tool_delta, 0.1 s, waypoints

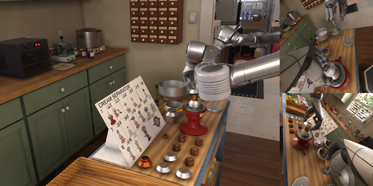R 386 412 1413, 0 100 0, -97 0 -26, 30, tips 15 28 134, 26 74 135, 7 74 136, -11 43 71. L 264 445 1192, 16 97 -16, 23 -20 -95, 52, tips 13 -17 134, 26 -86 135, 7 -85 135, -11 -47 60. Base. Camera 679, -1 35 93, 100 2 0

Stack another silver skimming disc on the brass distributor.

R500500500500500500501t500500500i501500500m500501499r500500499 L498497520499501500486t501478496i499512498m500510498r500500500 B500501500
